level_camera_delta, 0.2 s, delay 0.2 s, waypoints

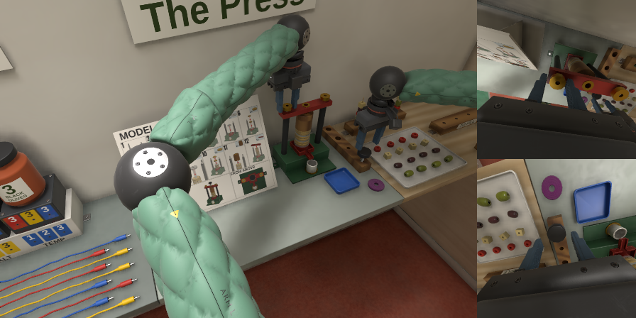R 374 616 702, 0 100 0, -93 0 -38, 56. L 116 484 732, 0 100 0, 92 0 38, 37. Base. Camera 725, -4 69 73, 100 6 0

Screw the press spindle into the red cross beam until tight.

R499500500500501500500 L500500502500398501500 B500500500
